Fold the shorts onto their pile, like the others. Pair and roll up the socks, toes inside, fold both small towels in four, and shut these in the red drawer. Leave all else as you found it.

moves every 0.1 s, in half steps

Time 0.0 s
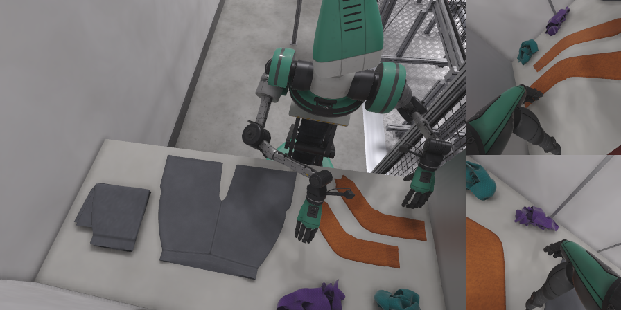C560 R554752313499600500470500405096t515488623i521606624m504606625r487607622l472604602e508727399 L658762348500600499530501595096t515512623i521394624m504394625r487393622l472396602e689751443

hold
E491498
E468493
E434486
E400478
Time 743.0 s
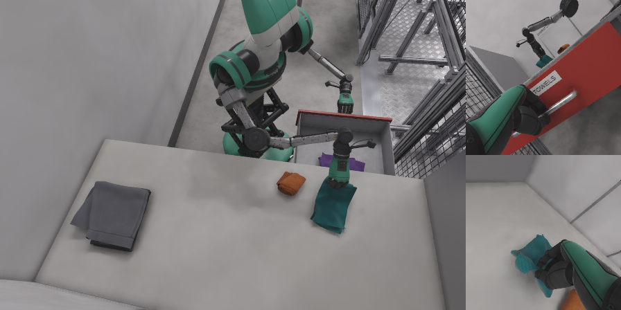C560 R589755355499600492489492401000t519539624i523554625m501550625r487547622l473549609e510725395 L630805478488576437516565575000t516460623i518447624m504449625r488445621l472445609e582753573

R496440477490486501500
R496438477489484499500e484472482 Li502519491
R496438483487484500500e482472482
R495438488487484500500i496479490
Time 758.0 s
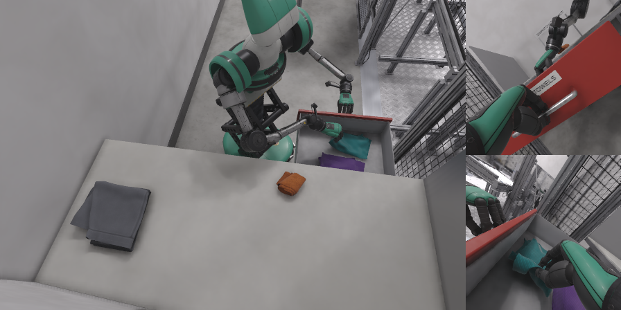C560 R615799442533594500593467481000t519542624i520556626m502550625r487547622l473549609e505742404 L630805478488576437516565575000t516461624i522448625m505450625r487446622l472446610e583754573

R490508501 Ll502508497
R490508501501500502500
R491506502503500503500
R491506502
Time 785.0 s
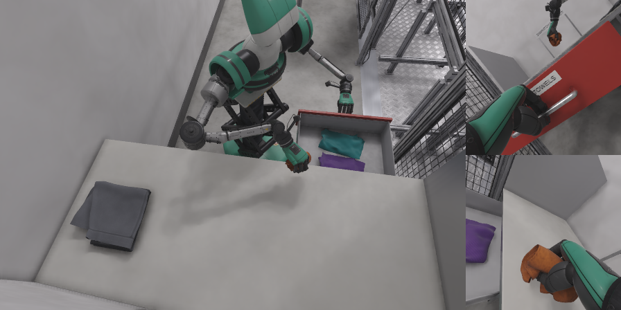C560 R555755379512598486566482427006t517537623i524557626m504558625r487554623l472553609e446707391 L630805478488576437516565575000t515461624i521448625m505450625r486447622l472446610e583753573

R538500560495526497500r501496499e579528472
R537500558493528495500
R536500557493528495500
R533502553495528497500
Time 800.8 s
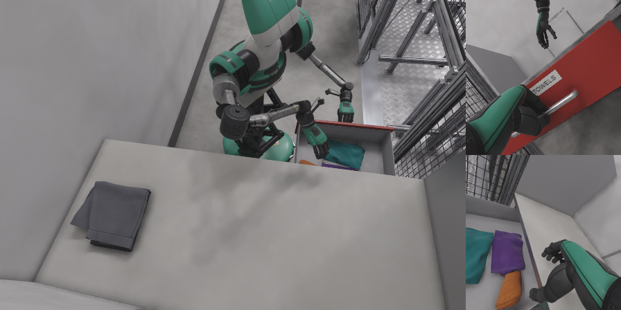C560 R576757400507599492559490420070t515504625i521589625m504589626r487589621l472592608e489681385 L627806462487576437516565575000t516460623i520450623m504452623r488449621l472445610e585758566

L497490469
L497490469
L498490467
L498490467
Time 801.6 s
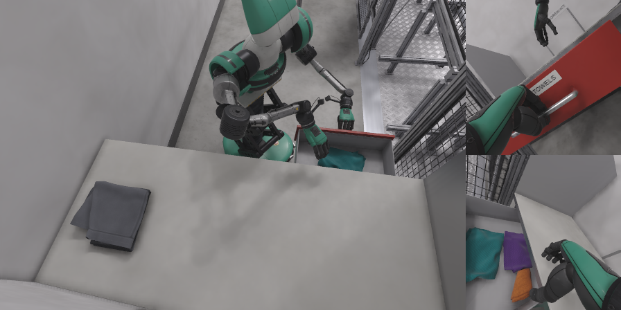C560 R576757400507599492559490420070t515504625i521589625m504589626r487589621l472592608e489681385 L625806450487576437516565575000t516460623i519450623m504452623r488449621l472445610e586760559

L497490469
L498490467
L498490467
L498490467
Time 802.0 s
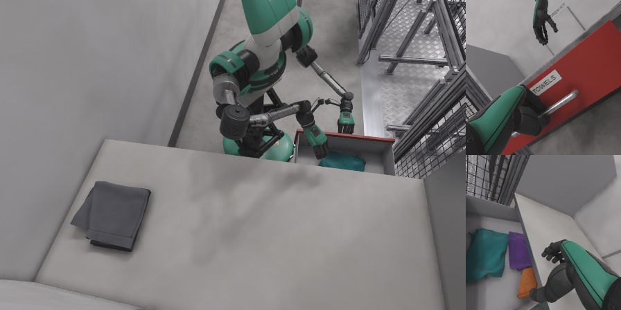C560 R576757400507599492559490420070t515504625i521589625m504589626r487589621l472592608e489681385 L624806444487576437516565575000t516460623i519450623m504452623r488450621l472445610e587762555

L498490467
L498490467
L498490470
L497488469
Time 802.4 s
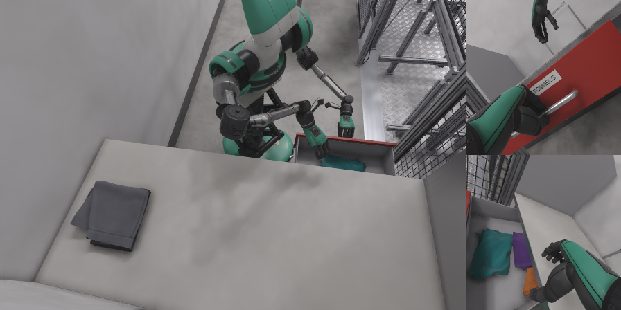C560 R576757400507599492559490420070t515504625i521589625m504589626r487589621l472592608e489681385 L623806438487576437516565575000t516460623i519450623m504452622r488450621l472445610e588763551

L498488467
L498490467
L498490467
L498488467
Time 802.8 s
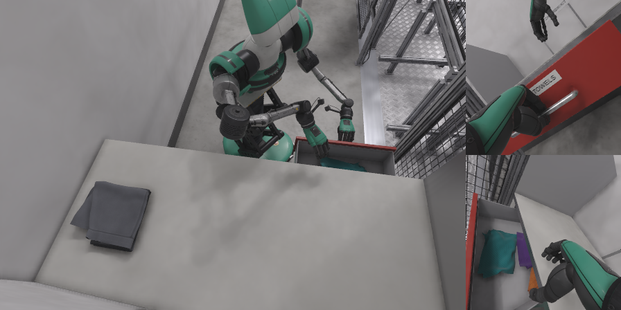C560 R576757400507599492559490420070t515504625i521589625m504589626r487589621l472592608e489681385 L621806432487576437516565575000t516460623i519450623m504453622r488450621l472445610e588763547

L498488467
L498488467
L498488467
L498488467
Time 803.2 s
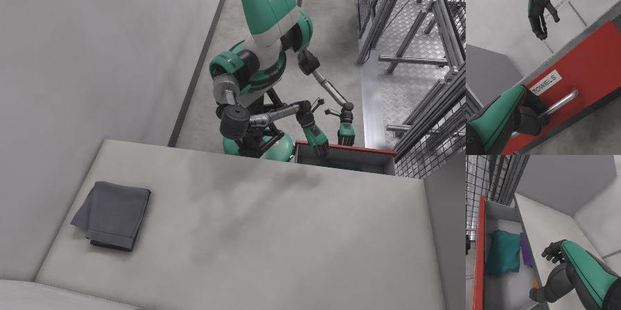C560 R576757400507599492559490420070t515504625i521589625m504589626r487589621l472592608e489681385 L620805426487576437516565575000t516460623i519450623m504453622r488450621l472445610e589764542

L498488467500498500500
L498488467
L498488467
L498488467
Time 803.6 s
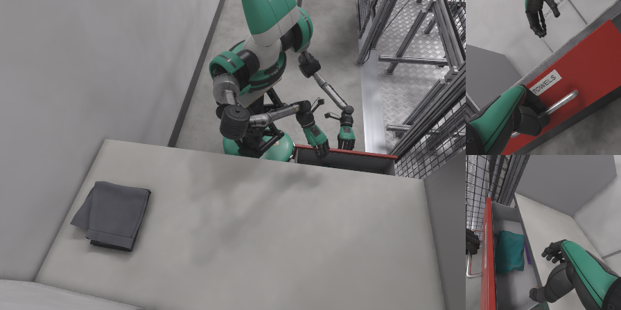C560 R576757400507599492559490420070t515504625i521589625m504589626r487589621l472592608e489681385 L619805420487577437516564575000t516460623i519450623m504453622r488450621l472445610e589765538

L498488467
L498488467
L498488467
L498488467
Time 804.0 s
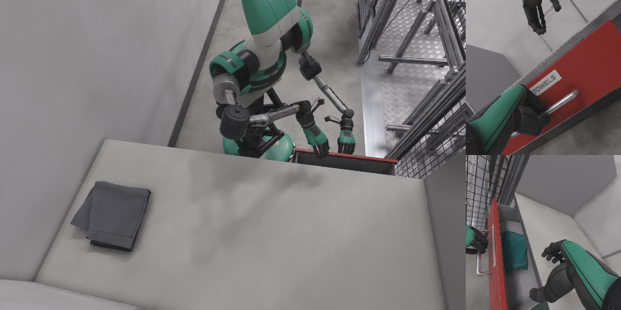C560 R576757400507599492559490420070t515504625i521589625m504589626r487589621l472592608e489681385 L618805415487577437516564575000t516460623i519450623m504453622r488450621l472445610e589765533

L498488467
L498488467
L498488467
L498488467
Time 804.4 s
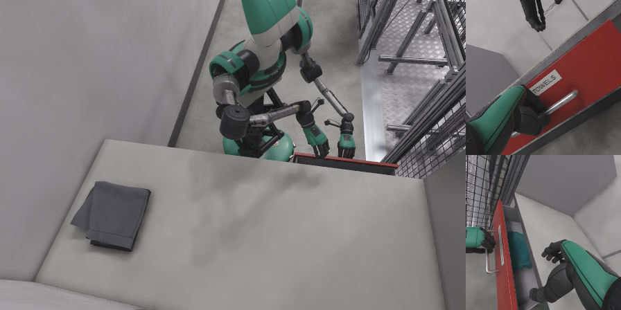C560 R576757400507599492559490420070t515504625i521589625m504589626r487589621l472592608e489681385 L617805409487577437516564575000t516460623i519450623m504453622r488450621l472445610e589764527

L499488469
L499488472
L500488476
L500488479
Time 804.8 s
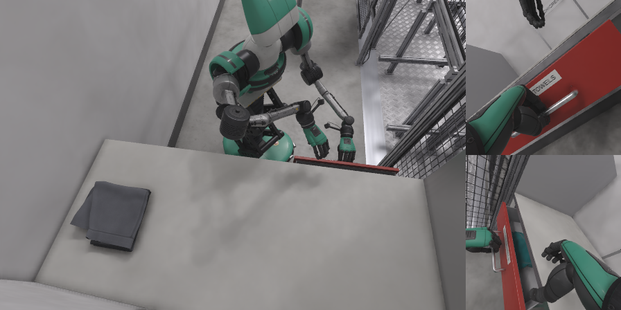C560 R576757400507599492559490420070t515504625i521589625m504589626r487589621l472592608e489681385 L616805404487577437516564575000t516460623i519450623m504453622r488450621l472445610e589764523

L501488480
L501488483
L502488487
L502488490
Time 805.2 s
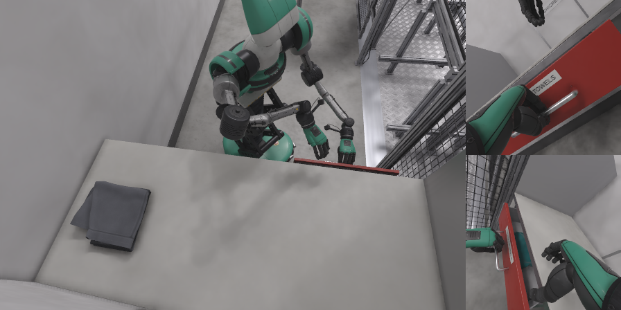C560 R576757400507599492559490420070t515504625i521589625m504589626r487589621l472592608e489681385 L616805401487577437516564575000t516460623i519450623m504453622r488450621l472445610e589764520

hold
L503488495
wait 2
L503488495
L503488492
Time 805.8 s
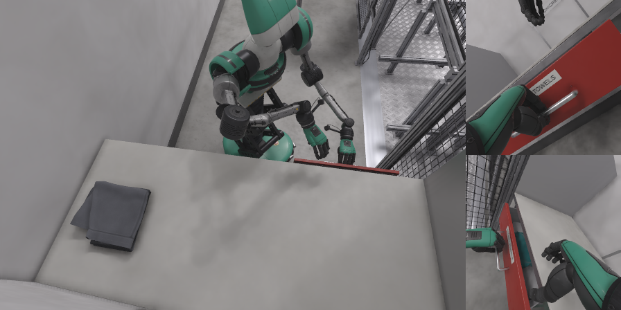C560 R576757400507599492559490420070t515504625i521589625m504589626r487589621l472592608e489681385 L615805401487577437516564575000t516460623i519450623m504453622r488450621l472445610e589764520

L502488490
L502488490
L504488489
L502490487
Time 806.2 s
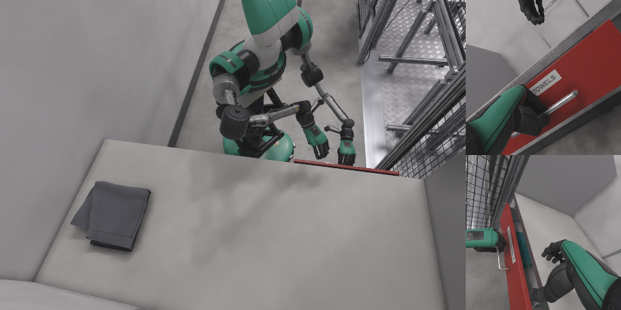C560 R576757400507599492559490420070t515504625i521589625m504589626r487589621l472592608e489681385 L615805399487577437516564575000t516460623i519450623m504453622r488450621l472445610e589763518

L502490487
L502490490
L502490490
L502490490
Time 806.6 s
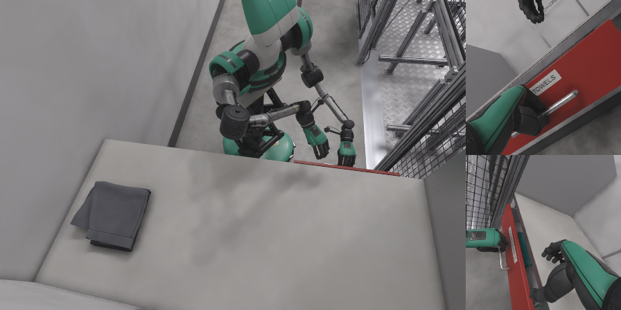C560 R576757400507599492559490420070t515504625i521589625m504589626r487589621l472592608e489681385 L615805398487577437516564575000t516460623i519450623m504453622r488450621l472445610e589763517

L502490490
L502490490
L501490489
L502490487
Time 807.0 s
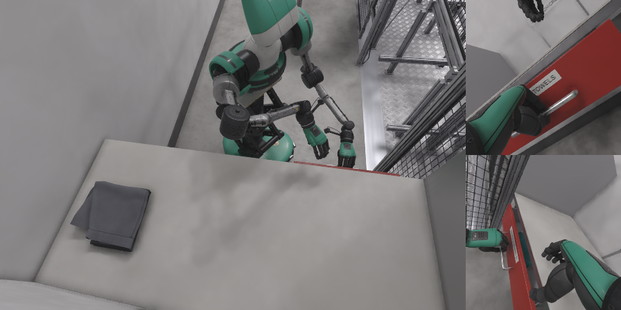C560 R576757400507599492559490420070t515504625i521589625m504589626r487589621l472592608e489681385 L615805397487577437516564575000t516460623i519450623m504453622r488450621l472445610e589763516

L502490487
L502490490
L502490490
hold
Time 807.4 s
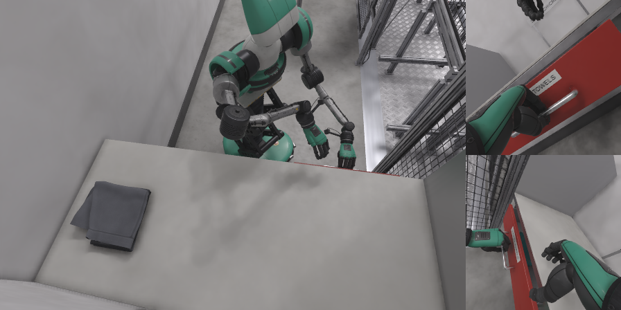C560 R576757400507599492559490420070t515504625i521589625m504589626r487589621l472592608e489681385 L614805395487577437516564575000t516460623i519450623m504453622r488450621l472445610e589762514

L502490493
L503490495
L502490493
L502490493
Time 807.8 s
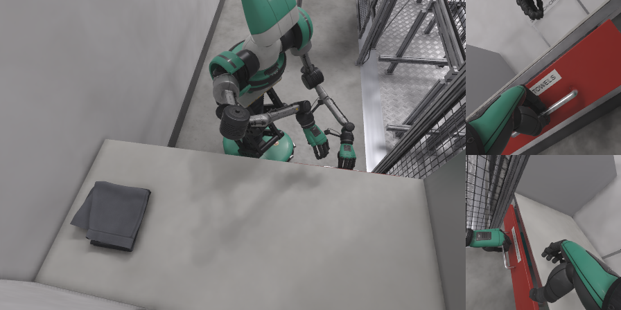C560 R576757400507599492559490420070t515504625i521589625m504589626r487589621l472592608e489681385 L614805394487577437516564575000t516460623i519450623m504453622r488450621l472445610e589762513

hold
L503490495
L503490495
L503490495
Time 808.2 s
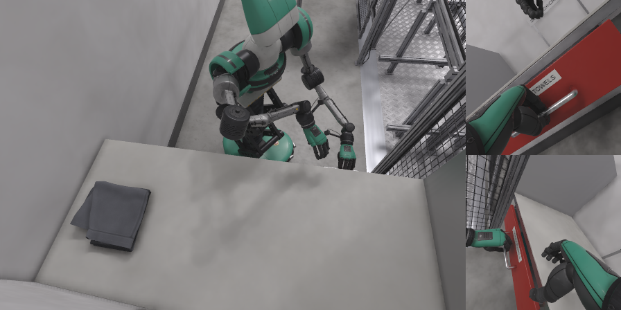C560 R576757400507599492559490420070t515504625i521589625m504589626r487589621l472592608e489681385 L614805393487577437516564575000t516460623i519450623m504453622r488450621l472445610e589762512

L503490495
hold
L503490497
L503490497
L505490496
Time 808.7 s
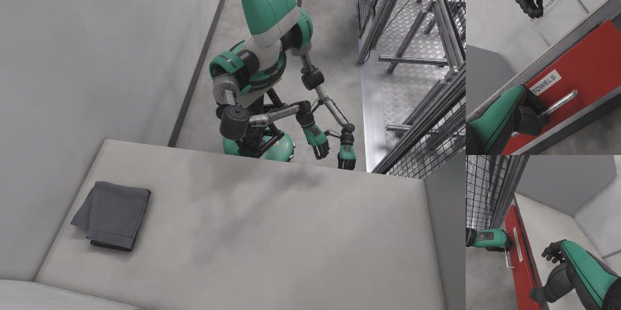C560 R576757400507599492559490420070t515504625i521589625m504589626r487589621l472592608e489681385 L614805393487577437516564575000t516460623i519450623m504453622r488450621l472445610e589762511

L503490495
hold
L503490495
L502490493
hold
L503490492t504466481
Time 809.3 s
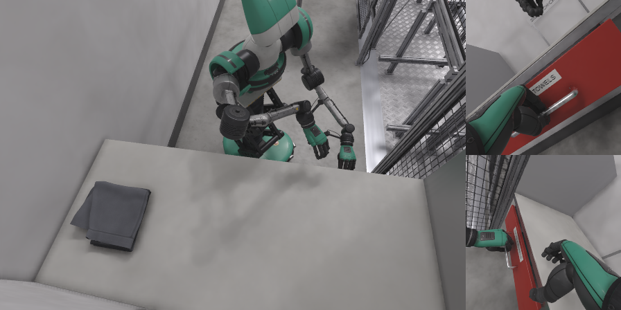C560 R576757400507599492559490420070t515504625i521589625m504589626r487589621l472592608e489681385 L614806392487577437516564575000t516460623i519450623m504453622r488450621l472445610e589762511

L502490490t504466482
hold
L501488489
Lt504466481
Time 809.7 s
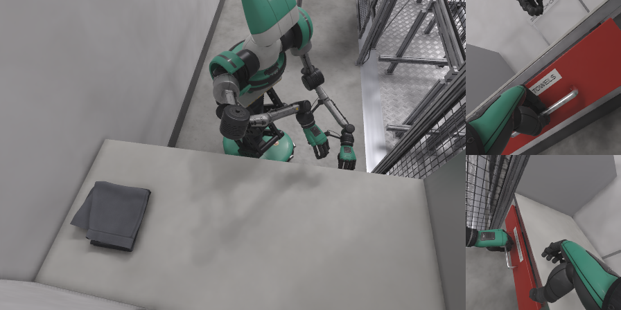C560 R576757400507599492559490420070t515504625i521589625m504589626r487589621l472592608e489681385 L614806392487577437515564575000t516460623i519451623m504454622r488451620l472445610e589761510

hold
L500498500500500500500
hold
L499498498
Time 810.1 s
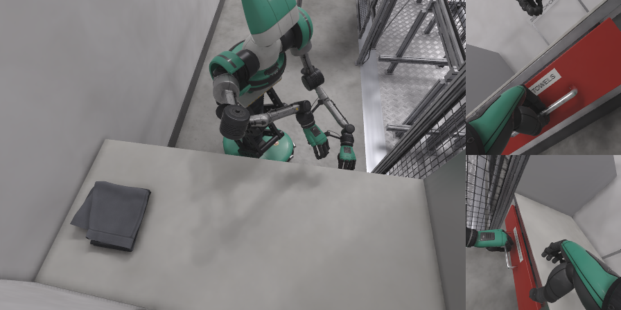C560 R576757400507599492559490420070t515504625i521589625m504589626r487589621l472592608e489681385 L614806392487577437516564575000t515458623i519450623m504454621r488452620l472445610e589761510

Ll502505498
Lt505467482
hold
Lt503481492i500509496m500502499l501503499
L500494500t500498500i500501500m500501500l500501500
L501492502t500501500i500499500m500499500r500499500l500499500
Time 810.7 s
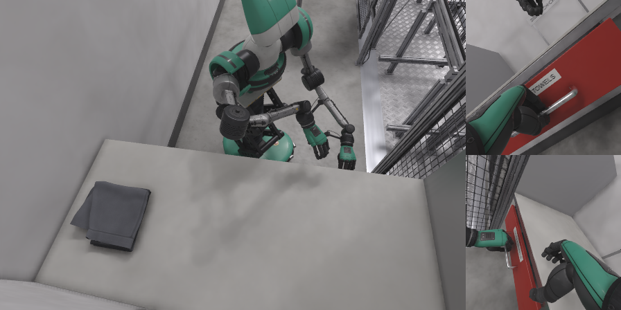C560 R576757400507599492559490420070t515504625i521589625m504589626r487589621l472592608e489681385 L614806392487577437516564575000t515460624i519449624m504454622r488452620l472444610e589761510

L500494503t500501499i500499500m500498500r500498500l500498500
L500494503t500500499i500498500m500497500r500497500l500498500
L500496506t500500499i500497500m500497500r500497500l500497500
L500496506t500507500i500490501m500487502r500488501l500490499
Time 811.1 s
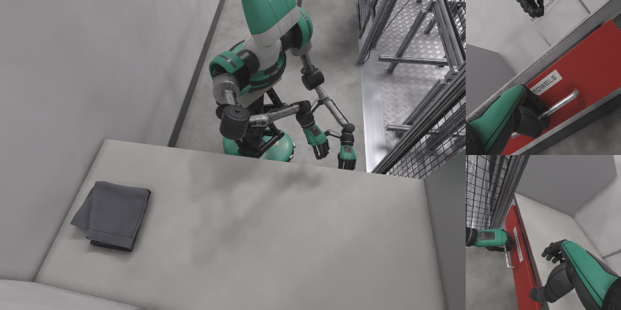C560 R576757400507599492559490420070t515504625i521589625m504589626r487589621l472592608e489681385 L614805392487577437515564575000t515463623i520447624m504450622r488447620l472441610e589762511

L500496506t500515500i501484501m500479502r500483501l500486499
L500496506t500518500i501485501m500481501r500486500l500490500
Lt500509501m500489502r499489500l500492500
L500496503t500502501r499495501
